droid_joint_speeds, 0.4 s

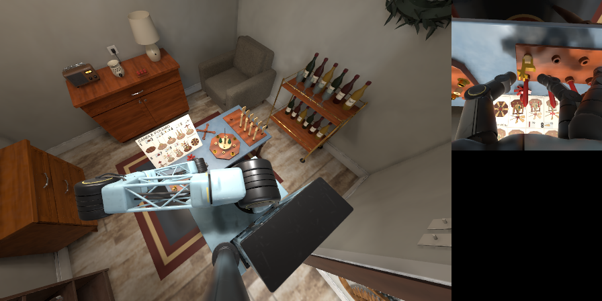R joints -63 86 -35 135 -22 -52 -12, 461 97 82, 34 0 -94, -1 100 -1, 42, tips 0 -33 176, 30 125 157, 0 32 178, -30 124 157. Torso joints 756. Camera -6 167 1149, 40 -28 -87, -57 -82 0

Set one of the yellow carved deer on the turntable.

[-0.03, 0.14, 0.08, -0.08, 0.12, -0.02, 0.00, 0.81, 0.000, 0.017, 0.000, 0.000, 0.000, 0.000, 0.000, -0.014, 0.000, 0.000, 0.000, 0.000, 0.002]
